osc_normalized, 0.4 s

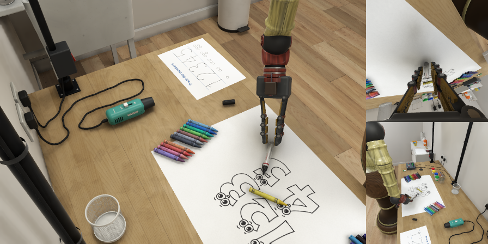R 437 20 35, -16 62 -77, -97 6 24, 24. Camera 455 704 835, 24 -62 -74, -95 -31 -4

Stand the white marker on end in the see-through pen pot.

[0.002, 0.001, -0.067, 0.000, 0.000, 0.000, 0.64]
